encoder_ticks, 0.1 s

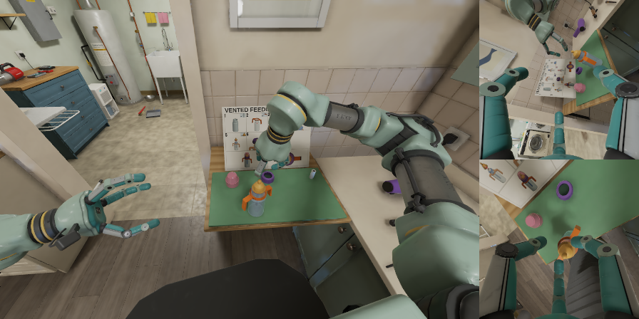R joints 88 46 -71 126 -142 125 21, 462 -193 226, 31 1 -95, -93 -22 -30, 45, tips 0 -31 147, 26 15 147, -26 15 147. L joints 44 75 -56 130 -33 27 148, 398 137 263, 27 -96 -9, -80 -17 -57, 111, tips 0 67 147, 53 -31 147, -53 -31 147. Torso joints 406. Base. Camera 106 -19 593, 73 -19 -66, -25 -97 0
3053,2567,1237,3481,427,3474,2281,45,0,-31,147,26,15,147,-26,15,147,2554,2898,1409,3525,1670,2350,3735,111,0,67,147,53,-31,147,-53,-31,147,406,0,0,2048

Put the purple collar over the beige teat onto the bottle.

3070,2598,1189,3388,446,3399,2074,80,0,-48,147,42,24,147,-42,24,147,2627,2805,1233,3560,1530,2169,3814,86,0,58,147,47,-27,147,-47,-27,147,405,0,0,2048
